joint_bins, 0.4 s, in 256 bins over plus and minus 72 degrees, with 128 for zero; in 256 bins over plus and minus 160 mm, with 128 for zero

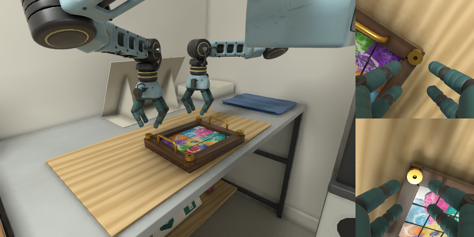R joints 47 38 -72 108 -124 90 48, 401 -116 90, 0 0 -100, -96 -29 0, 34, tips 19 -25 131, 19 25 131, -19 25 131, -19 -25 131. L joints 67 32 -92 98 -111 79 97, 433 88 91, 0 0 -100, 88 48 0, 33, tips 18 25 131, 19 -25 131, -19 -25 131, -19 25 131. Torso joints 788. Base. Camera -76 490 332, 65 -68 -34, -72 -69 -1

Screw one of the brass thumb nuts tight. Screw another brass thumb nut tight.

128 128 128 128 128 128 127 78 128 128 128 128 128 128 128 128 128 128 128 128 128 128 128 128 128 128 128 78 128 128 128 128 128 128 128 128 128 128 128 128 128 128 128 128
